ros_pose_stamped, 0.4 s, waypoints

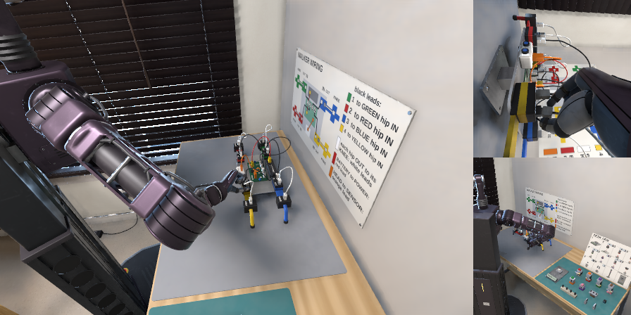R 435 -276 111, 75 -38 -54, 63 67 41, 8, tips 10 25 104, 13 54 105, 6 37 55, -9 35 50, -19 35 45. Base. Camera 69 -692 646, 50 63 -60, 74 -67 -8
pose: {position: {x: 0.4353, y: -0.2764, z: 0.1109}, orientation: {x: 0.409, y: 0.776, z: 0.009, w: 0.479}}
gripper: {position: 0.0084}
thumb: {thumb_x: 0.0101, thumb_y: 0.0245, thumb_z: 0.1038}
index: {index_x: 0.0129, index_y: 0.0543, index_z: 0.1050}
middle: {middle_x: 0.0058, middle_y: 0.0368, middle_z: 0.0554}
ring: {ring_x: -0.0089, ring_y: 0.0351, ring_z: 0.0497}
little: {little_x: -0.0187, little_y: 0.0346, little_z: 0.0452}
base: {forward: 0.0000, left: 0.0000, turn_left: 0.000}

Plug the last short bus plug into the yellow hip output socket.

pose: {position: {x: 0.4364, y: -0.2771, z: 0.1123}, orientation: {x: 0.372, y: 0.826, z: -0.030, w: 0.423}}
gripper: {position: 0.0091}
thumb: {thumb_x: 0.0125, thumb_y: 0.0240, thumb_z: 0.1045}
index: {index_x: 0.0128, index_y: 0.0549, index_z: 0.1048}
middle: {middle_x: 0.0051, middle_y: 0.0362, middle_z: 0.0604}
ring: {ring_x: -0.0084, ring_y: 0.0342, ring_z: 0.0541}
little: {little_x: -0.0178, little_y: 0.0323, little_z: 0.0489}
